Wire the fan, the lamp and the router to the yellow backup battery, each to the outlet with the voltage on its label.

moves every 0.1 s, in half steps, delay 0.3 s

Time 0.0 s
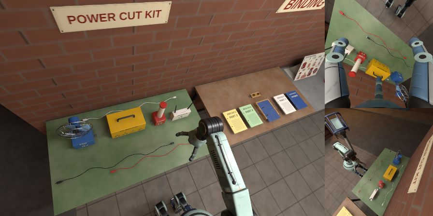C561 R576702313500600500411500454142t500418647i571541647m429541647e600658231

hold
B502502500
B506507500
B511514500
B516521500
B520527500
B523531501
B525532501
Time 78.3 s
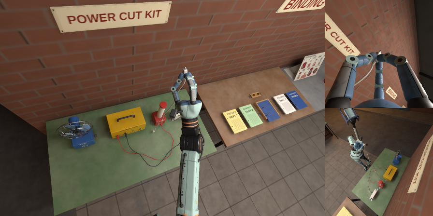C561 R543606344479440577592460495005t500486645i504500641m489507645e550668213

Rt498522486
Rt498522487
Rt498521487m521477480
Rt498521487
Rt498522486m521476479
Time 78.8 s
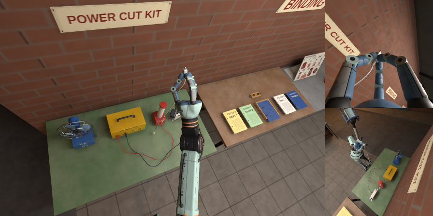C561 R543606344479440577592460495005t500486645i504500641m489507645e550668213

Rt498522486
Rt498522487i496499498
Rt498521487m521477480
Rt498521487
Rt498522486
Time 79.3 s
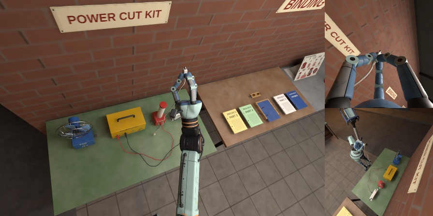C561 R543606344479440577592460495005t500486645i504500641m489507645e550668213

Rt498522486m521476479
Rt498522486
Rt498522487m521477480
Rt498521487
Rt498522487
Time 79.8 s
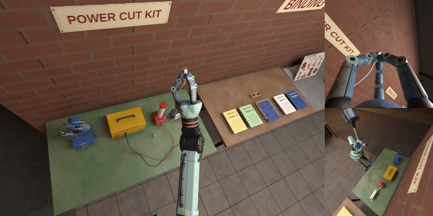C561 R543606344479440577592460495005t500486645i504500641m489507645e550668213

Rt498522486m521476479
Rt498522486
Rt498522487m521477480
Rt498521487
Rt498522487
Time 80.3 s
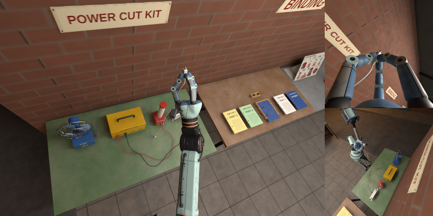C561 R543606344479440577592460495005t500486645i504500641m489507645e550668213

Rt498522486m521476479
Rt498522486
Rt498522487m521477480
Rt498521487
Rt498522487
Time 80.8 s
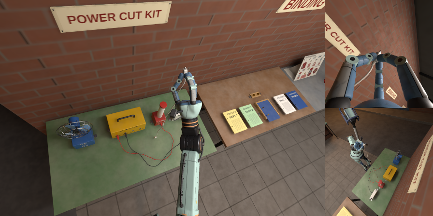C561 R543606344479440577592460495005t500486645i504500641m489507645e550668213

Rt498522486m521476479
Rt498522486
Rt498522487m521477480
Rt498521487
Rt498522487
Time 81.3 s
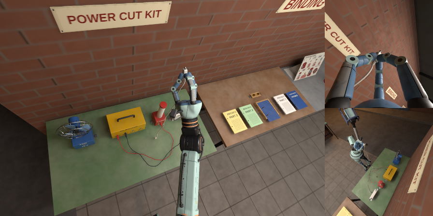C561 R543606344479440577592460495005t500486645i504500641m489507645e550668213

R500516494t498522486m521476479
R499538487t498522486
R495558476t498522486
R485574465498500499500t498522486
R472584459494500498500t498522486
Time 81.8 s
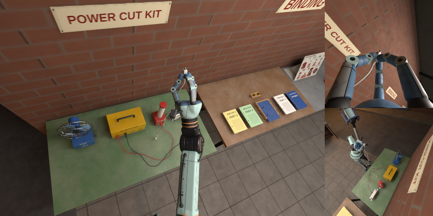C561 R543609344479441577592460495005t500486645i504500641m489507645e550667210

R462584458494500498500t498522486
R453586460492498498500t498522487
R447582462490498497500t498522487
R444580463490498497500t498522487
R442580464488498497500t498522487
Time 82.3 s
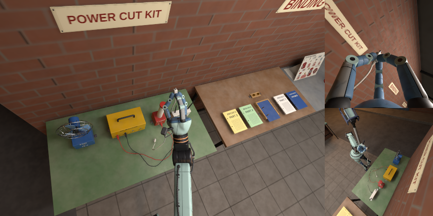C561 R536630333478443579591459496005t500486645i504500641m489507645e546660196

R439580468487498496500t498522486
R438576470485498496500t498522486
R437576472483498495500t498522486
R437576474483498495500t498522486
R436576475481498494500t498522487
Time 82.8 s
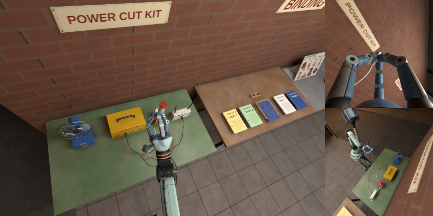C561 R520653324476453585590457502005t500486645i504500641m489507645e544657187

R434578477479496494500t498522487i496499499
R436578477477496493500t498522487
R438576478477496493500t498522486
R437576480475496493500t498522486
R435578481473498492500t498522486
